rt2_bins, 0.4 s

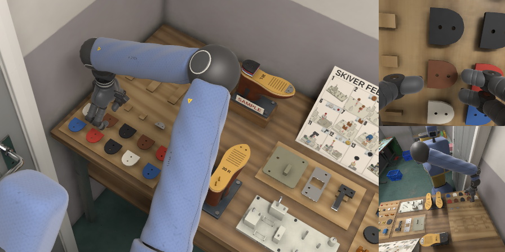R 744 119 48, 1 0 -100, -96 27 -1, 48, tips 0 -36 159, 15 35 161, -15 34 161. Base. Camera -167 -329 1384, 58 10 -81, 28 -96 8

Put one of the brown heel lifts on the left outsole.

0 128 128 109 128 128 128 173 128 128 128 128 128 128 128 128 128 128 128 128
